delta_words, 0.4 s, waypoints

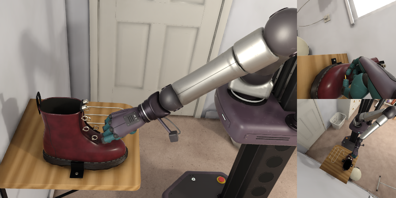R -48 649 662, -44 85 29, -76 -17 -63, 5, tips 17 33 106, 18 62 108, 6 44 74, -10 40 66, -22 39 60. Base. Camera 748, 6 59 81, 99 -11 0

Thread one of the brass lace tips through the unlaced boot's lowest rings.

R left 3 down 5 tipnear 25 cw 24 tipleft 7 close 1t500500500i500500500m500500500r500500500l500500499 B500500500
